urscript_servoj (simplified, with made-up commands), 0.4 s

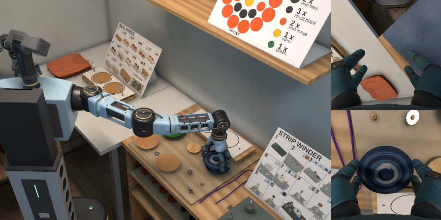R joints 89 129 -91 49 91 -89 -123, -54 -772 77, 0 0 -100, 73 68 0, 98, tips 19 -57 132, 19 57 132, -19 60 132, -19 -61 131. L joints 101 61 -90 115 -72 81 144, 431 165 160, 4 -31 -95, 0 95 -31, 78, tips 19 47 131, 19 -47 131, -19 -47 131, -19 47 131. Torso joints 611. Base. Camera -1189 -570 1257, 78 1 -63, 2 -100 1
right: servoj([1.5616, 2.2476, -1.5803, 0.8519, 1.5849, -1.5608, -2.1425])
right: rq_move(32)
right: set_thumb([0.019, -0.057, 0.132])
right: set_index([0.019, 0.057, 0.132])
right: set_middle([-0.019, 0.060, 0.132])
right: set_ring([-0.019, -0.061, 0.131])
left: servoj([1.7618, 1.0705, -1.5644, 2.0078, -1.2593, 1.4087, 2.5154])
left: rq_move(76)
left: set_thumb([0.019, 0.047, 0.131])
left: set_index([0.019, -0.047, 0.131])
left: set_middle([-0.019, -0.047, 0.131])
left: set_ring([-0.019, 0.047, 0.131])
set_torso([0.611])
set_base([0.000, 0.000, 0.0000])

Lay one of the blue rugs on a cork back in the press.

right: servoj([1.5321, 2.2516, -1.5407, 0.8579, 1.5881, -1.5855, -2.1400])
right: rq_move(65)
right: set_thumb([0.019, -0.053, 0.133])
right: set_index([0.019, 0.047, 0.134])
right: set_middle([-0.019, 0.051, 0.134])
right: set_ring([-0.019, -0.051, 0.133])
left: rq_move(77)
left: set_thumb([0.019, 0.048, 0.131])
left: set_index([0.019, -0.046, 0.131])
set_base([0.000, 0.000, 0.0004])
